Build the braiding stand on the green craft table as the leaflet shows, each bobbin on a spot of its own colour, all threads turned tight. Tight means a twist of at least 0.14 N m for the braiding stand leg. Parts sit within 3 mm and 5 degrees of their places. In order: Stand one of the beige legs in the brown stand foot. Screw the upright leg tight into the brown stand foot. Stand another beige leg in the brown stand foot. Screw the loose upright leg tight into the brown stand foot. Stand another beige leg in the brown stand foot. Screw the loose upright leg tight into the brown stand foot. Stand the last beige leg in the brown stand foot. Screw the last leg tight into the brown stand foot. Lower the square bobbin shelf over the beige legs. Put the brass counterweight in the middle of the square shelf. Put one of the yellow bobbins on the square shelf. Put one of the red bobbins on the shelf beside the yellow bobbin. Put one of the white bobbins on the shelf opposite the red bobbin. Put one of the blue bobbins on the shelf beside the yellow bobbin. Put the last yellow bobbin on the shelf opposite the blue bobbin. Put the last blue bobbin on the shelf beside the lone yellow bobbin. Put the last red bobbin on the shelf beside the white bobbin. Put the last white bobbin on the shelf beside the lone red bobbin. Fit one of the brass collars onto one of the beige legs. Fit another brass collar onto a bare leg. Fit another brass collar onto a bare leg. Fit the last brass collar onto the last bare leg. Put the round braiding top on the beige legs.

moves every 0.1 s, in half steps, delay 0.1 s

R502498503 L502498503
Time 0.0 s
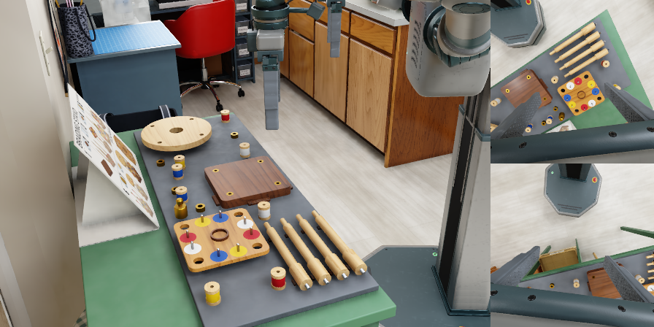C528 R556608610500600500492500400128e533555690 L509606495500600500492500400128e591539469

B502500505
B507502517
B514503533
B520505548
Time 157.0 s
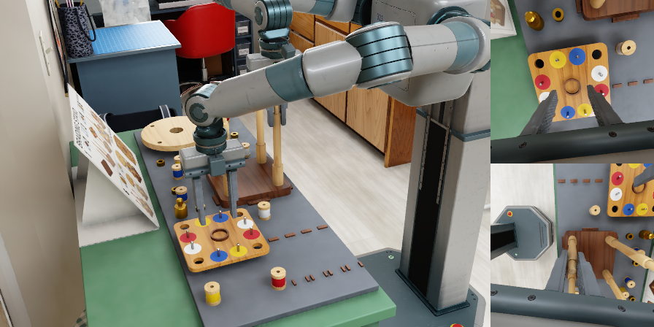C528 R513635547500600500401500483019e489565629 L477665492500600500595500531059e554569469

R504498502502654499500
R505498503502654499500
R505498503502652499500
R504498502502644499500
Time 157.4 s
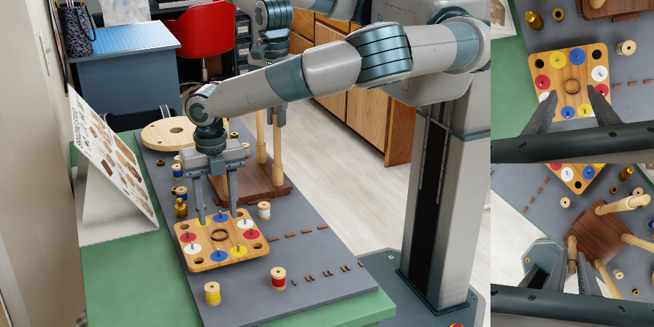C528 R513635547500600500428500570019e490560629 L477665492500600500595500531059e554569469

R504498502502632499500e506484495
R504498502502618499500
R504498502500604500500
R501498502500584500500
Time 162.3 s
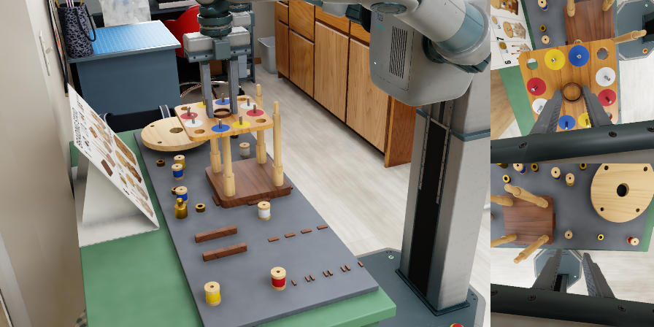C528 R490623607501600499477501597042e490558690 L483611515500600500595500531042e560539478

R453550631501468502500e536556617 L532492635
R452550630501468502500e542552612 L535496635
R454548623501470502500e545548602 L535498635
R461544612501472502500e544544588 L534498631
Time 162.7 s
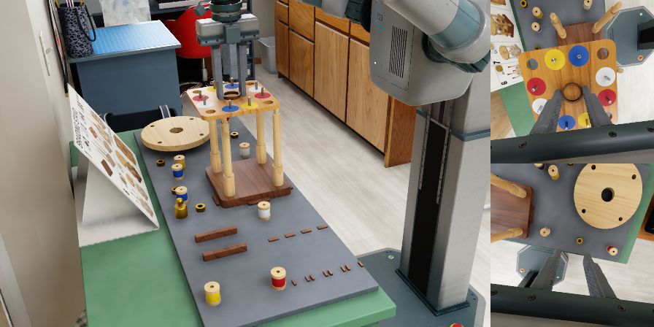C528 R483630625500600500463500593045e496567709 L487610534500600499595501530042e557534485

R470532588501478502500 L530504616
R480522562500484500500 L525510597
R489512534 L519524566e475498540
L514532540
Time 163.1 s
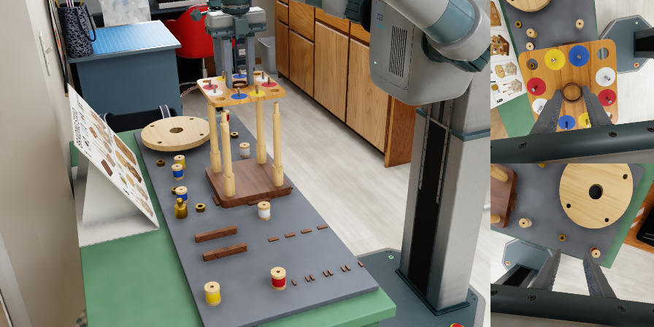C528 R478636641500600499451500587045e503573722 L491611554500600499595501530042e552531495

L508528519
hold
hold
R503498500
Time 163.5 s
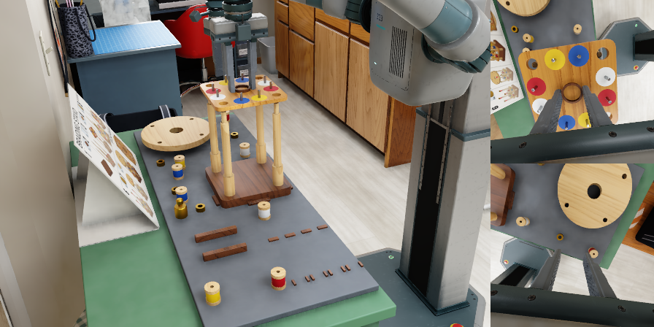C528 R477637643500600499449501586045e504574724 L493616559500600500595500530042e550531498

hold
hold
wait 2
R503496498 L503496495
R503496495 L505496493
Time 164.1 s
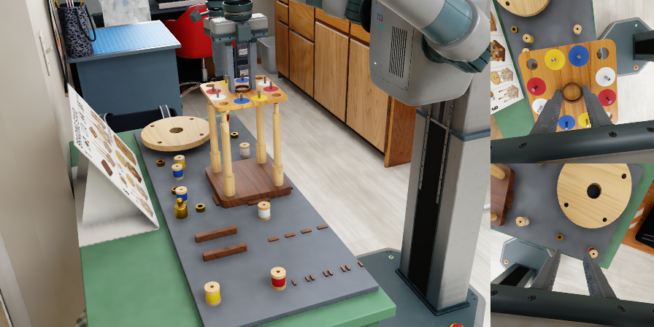C528 R477637643500600499449500586045e504574724 L493616559500600500595500530042e550531498

hold
hold
hold
hold
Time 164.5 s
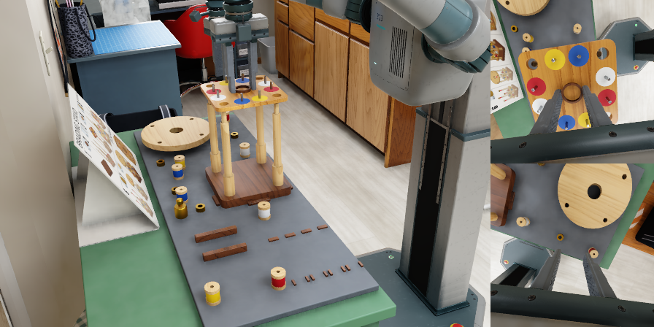C528 R477637642500600499449500586045e503574723 L493616558500600500595500530042e550531497

L500508497
L499518496
L499530496
L500536497
L502538499
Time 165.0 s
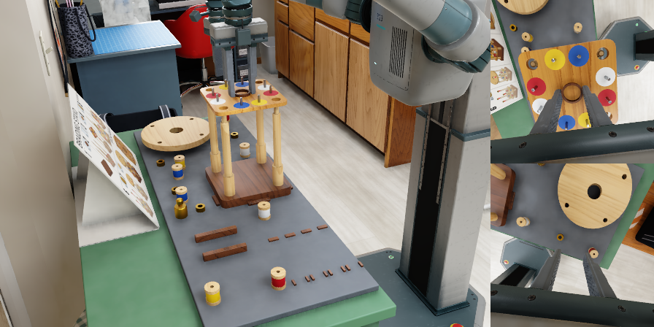C528 R477637643500600499449501586045e503574723 L492619558500600500595500530042e550532497

L503540500
L504542499
L504546499
L503556498e480528500
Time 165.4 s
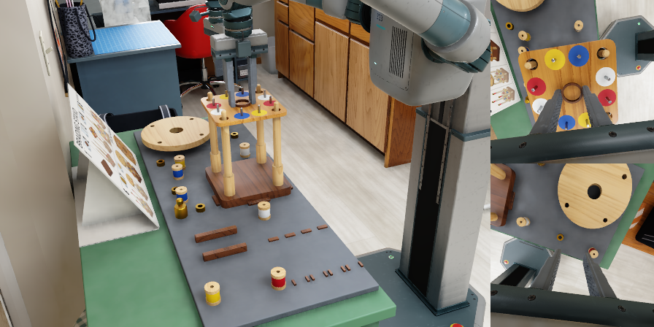C528 R477637643500600499449501586045e503574723 L492626558500600500595500530042e548536497

L503568498e478532502
L503576498e476538501
L504582499e474542503
L503582498e472544504
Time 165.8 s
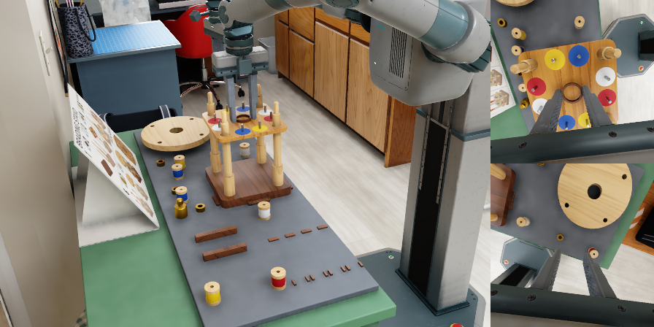C528 R477637643500600499449500586045e503574723 L492637558500600500595500530042e545540497

L503582500
L503582498
L504580499
L504566499
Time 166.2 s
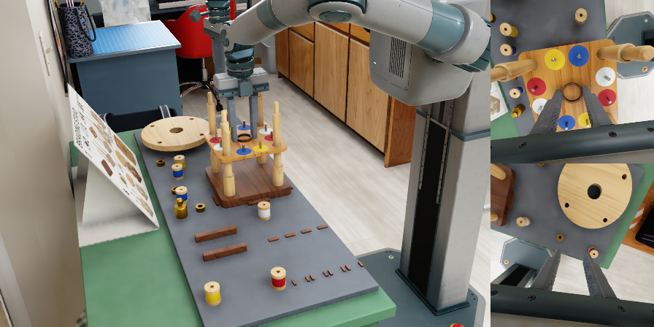C528 R477637643500600499449500586045e503574723 L492651558500600500595500530042e541546497

L504550499
L503534500
L503526500
hold
